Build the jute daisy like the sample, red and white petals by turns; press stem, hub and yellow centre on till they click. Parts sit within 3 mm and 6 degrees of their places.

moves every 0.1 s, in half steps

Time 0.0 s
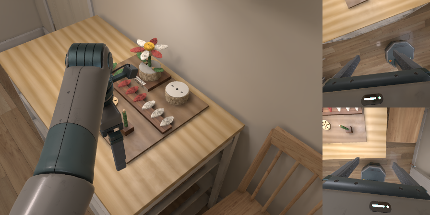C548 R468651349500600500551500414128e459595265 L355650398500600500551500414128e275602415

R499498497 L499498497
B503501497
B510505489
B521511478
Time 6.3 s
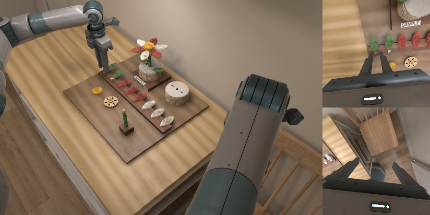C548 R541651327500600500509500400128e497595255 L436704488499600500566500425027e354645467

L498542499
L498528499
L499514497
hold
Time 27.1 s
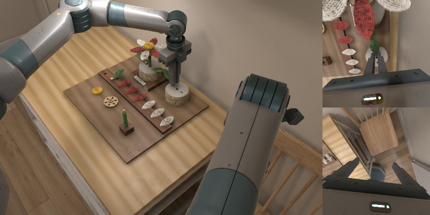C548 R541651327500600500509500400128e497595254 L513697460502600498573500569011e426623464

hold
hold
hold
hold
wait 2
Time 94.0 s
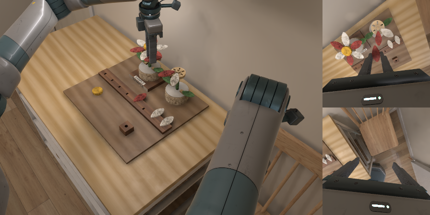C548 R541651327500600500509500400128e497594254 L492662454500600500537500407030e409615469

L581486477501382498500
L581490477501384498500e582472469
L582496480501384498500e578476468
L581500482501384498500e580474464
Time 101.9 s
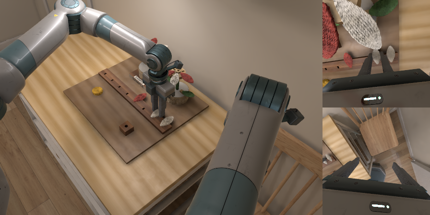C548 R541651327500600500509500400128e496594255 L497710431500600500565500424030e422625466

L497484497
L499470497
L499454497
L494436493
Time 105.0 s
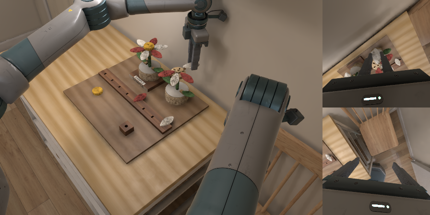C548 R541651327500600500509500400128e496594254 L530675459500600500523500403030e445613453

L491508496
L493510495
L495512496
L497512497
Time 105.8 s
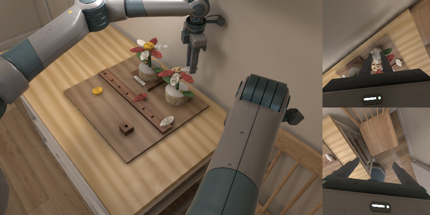C548 R541651327500600500509500400128e496594254 L529679459500600500523500403030e443615454

hold
hold
L499498497501500498510
L499498497501500498509
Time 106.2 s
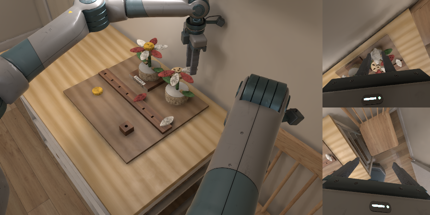C548 R541651327500600500509500400128e496594254 L529680459500600500523500403040e443615454

hold
L497482497
L497460497
L479444493500498500500
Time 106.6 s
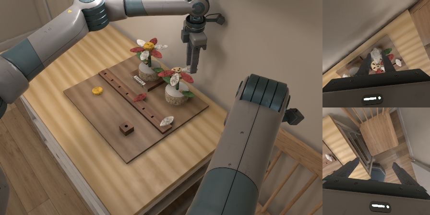C548 R541651327500600500509500400128e496594254 L529677459500600500523500403039e443615454

L455442488500494500500
L421452482500488500500e435482536
L393466477500482500505
L373484473499476502500
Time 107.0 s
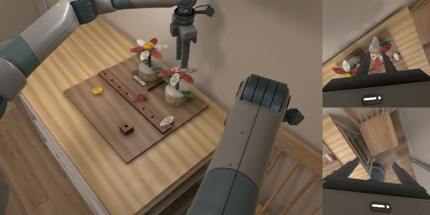C548 R541651327500600500509500400128e496594254 L517669457501600501530500405044e433612459

L363502471499474502500
L364522472499474502500
L368538473497474501500
L378560475497474501500
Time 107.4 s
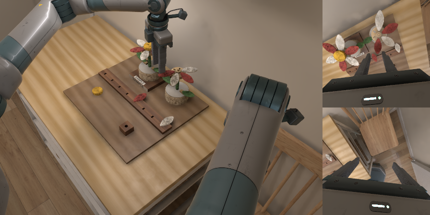C548 R541651327500600500509500400128e497594254 L495673453501600501543500410044e414616468

L387578479497474501500
L408600486499474502500
L430614491499472502500
L454616496499474502500
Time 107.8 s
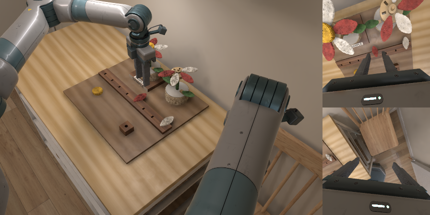C548 R541651327500600500509500400128e497594254 L481690451500600501557500418044e399623472

L474606500497476501500
Re501506507 L487582501498482499500e497510501
L495558502500486500500
L498532499
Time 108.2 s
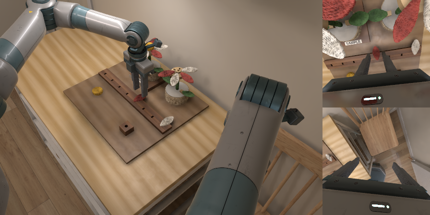C548 R541651327500600500509500400128e497594254 L479703452500600500565500424044e396626472

hold
hold
hold
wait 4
L498510499
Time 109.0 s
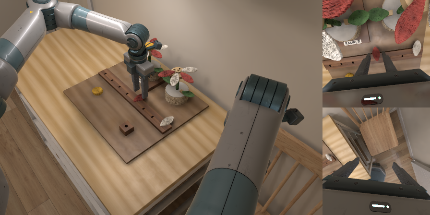C548 R541651327500600500509500400128e497594254 L479705452500600500566500424044e397626472

L498522499
L498530499
L498528499
L498520499
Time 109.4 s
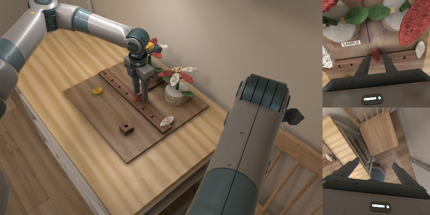C548 R541651327500600500509500400128e497594254 L479709452500600500566500424044e397627472

L499510497498500499500
L499502497
hold
hold
hold
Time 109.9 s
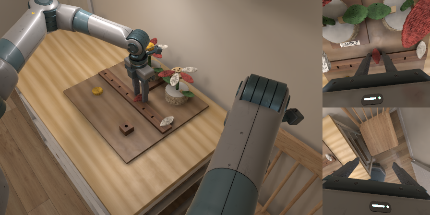C548 R541651327500600500509500400128e497594254 L479710452500600499565499424044e397627472

L499498497500500500476
hold
hold
hold
L496492498
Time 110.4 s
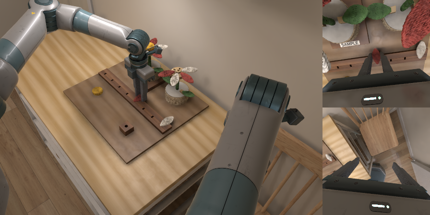C548 R541651327500600500509500400128e497594254 L479710452500600499566499424030e397627472

L496484498
L498470499
L499454497
L499436497
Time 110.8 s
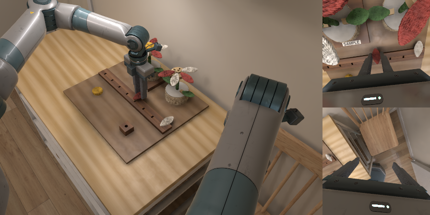C548 R541651327500600500509500400128e497594254 L479706452500600499565499424030e397627472

L498418495502496501500
L502400496502488501500
L512382498500480500500
L527372507500474500500
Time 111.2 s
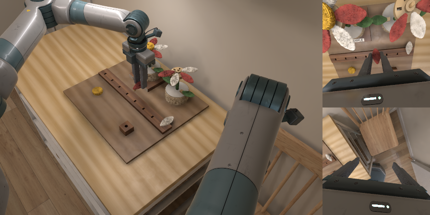C548 R541651327500600500509500400128e497594254 L480690452500600500571499429030e396625472

L545372517500470500500e550458490
L565382527500470500500
L581394534502468501500
L597414542502468501500
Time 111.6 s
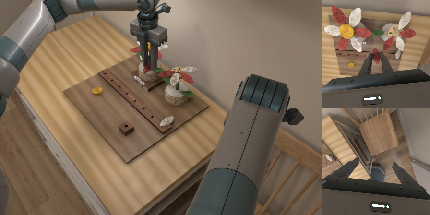C548 R541651327500600500509500400128e497594254 L491671456500600499582500443030e406618470

L610432548502468501500
L617458553503470499500
L620486554503470499500
L611514550503470497500e611488451
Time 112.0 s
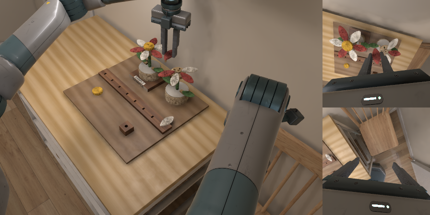C548 R541651327500600500509500400128e497594254 L510665465499600498591500458030e424612464

L589542541503472499500e592502456
L559552529503476497500e564510470
L530550517503482497500
L512534507
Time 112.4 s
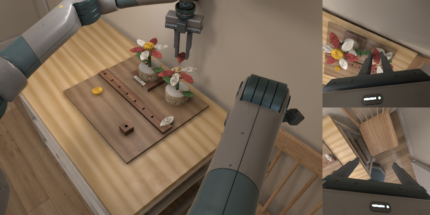C548 R541651327500600500509500400128e497594254 L520672470500600499595500470030e435612458

L502518501
hold
hold
hold
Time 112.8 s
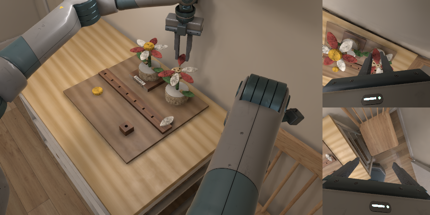C548 R541651327500600500509500400128e497594254 L520674470500600500596500471030e435613459

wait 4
L497498497
L496502494500498500500
L495506491
L495510491
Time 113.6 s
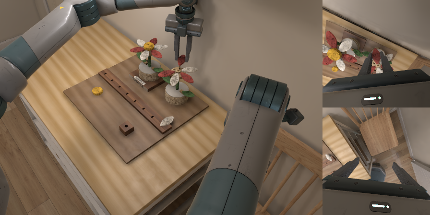C548 R541651327500600500509500400128e497594254 L520675469500600500596500472030e435614459

L496510494
L497512497
L497512497
L497512497
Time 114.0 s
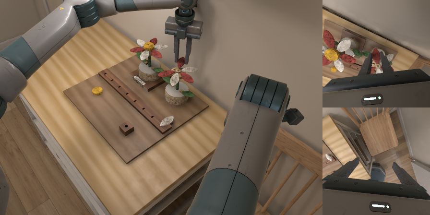C548 R541651327500600500509500400128e497594254 L520677469500600500596500472030e435615459

L499514497
L498510499
L498506499
hold
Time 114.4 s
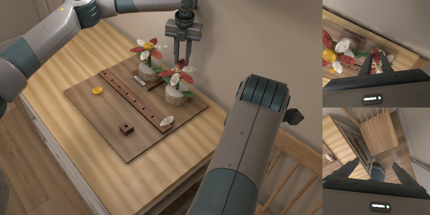C548 R541651327500600500509500400128e497594254 L520679469500600499596500472030e435616459

hold
hold
L498498499500500500510
L498498499500500500509
hold
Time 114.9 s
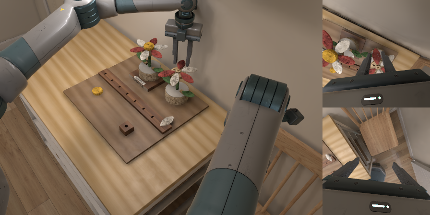C548 R541651327500600500509500400128e497594254 L520680469500600499596500472039e435616459

hold
L498486495
L497466497
L495446487
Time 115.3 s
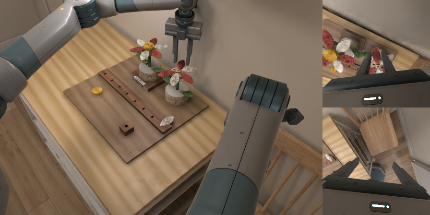C548 R541651327500600500509500400128e497594254 L520677469500600499596500472039e435615459

L489436469502504501500
L480438440502512501500
L467452406500520500500e482482508
L460472382500526500505e474488511
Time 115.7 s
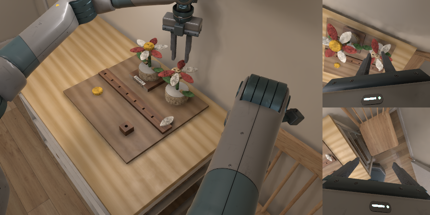C548 R541651327500600500509500400128e497594254 L517668459500600500594500465040e432612460

L455494369500530500500e481494509
L455516364499530502500
L458536366497530501500
L462558374497532501500
